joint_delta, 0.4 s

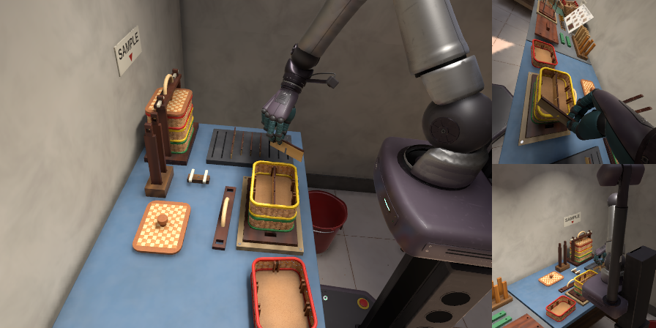R joints 45 42 -8 105 -134 -61 35, 365 -226 191, -2 1 -100, 49 87 0, 0, tips 16 41 124, 21 56 125, 4 55 123, -10 40 66, -21 39 59. Torso joints 813. Base. Camera 398 548 717, 6 -77 -63, -99 -13 6

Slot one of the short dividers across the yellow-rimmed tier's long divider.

R388454539537425484489500t501511496i499495498m500496498r500500500l500500500
